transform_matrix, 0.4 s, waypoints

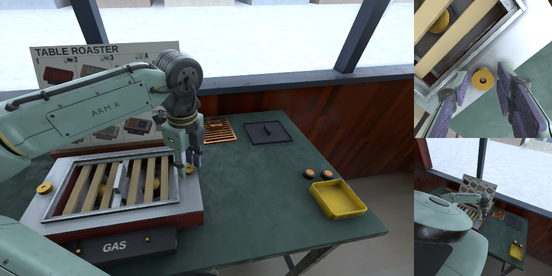R 562 -18 107, 0 0 -100, 73 -68 0, 38. Base. Camera 239 -14 477, 75 -13 -65, -17 -99 0
matrix: 0.684 0.730 -0.002 0.562 0.730 -0.684 -0.001 -0.018 -0.002 -0.001 -1.000 0.107; gripper: 0.038
base: 0.000 0.000 0.000

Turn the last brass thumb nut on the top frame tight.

matrix: -0.196 0.981 -0.001 0.562 0.981 0.196 -0.001 -0.018 -0.001 -0.001 -1.000 0.107
